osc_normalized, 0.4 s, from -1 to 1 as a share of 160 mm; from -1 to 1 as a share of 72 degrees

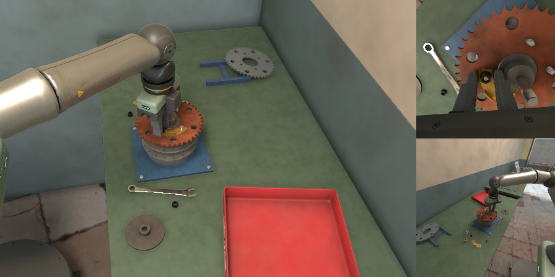R 552 -14 122, 0 0 -100, 59 81 0, 21. Camera 487 -669 777, 18 66 -73, 97 -22 4

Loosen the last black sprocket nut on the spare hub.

[0.000, -0.002, 0.017, 0.000, 0.000, -0.034, 0.53]
